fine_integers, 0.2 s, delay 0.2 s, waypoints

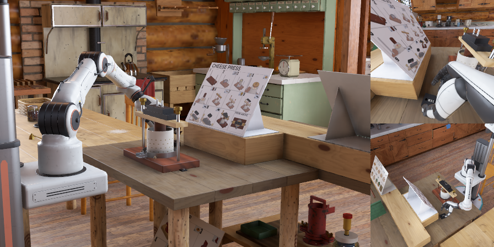R 731 299 82, 56 -13 -82, -23 -97 0, 43, tips 22 22 177, 21 111 178, 9 62 106, -14 57 94, -30 56 85. Base. Camera -691 -1715 567, 59 79 -18, 80 -60 0
73147,29915,8166,29088,-3450,9270,4288,2152,2209,17671,2141,11104,17794,906,6152,10566,-1414,5726,9378,-3015,5555,8451,0,0,0

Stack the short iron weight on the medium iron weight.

72973,29873,4645,29088,-3452,9260,4293,2136,2161,17669,2116,11080,17811,905,6247,10540,-1420,5732,9450,-3009,5557,8397,-4,-22,-4
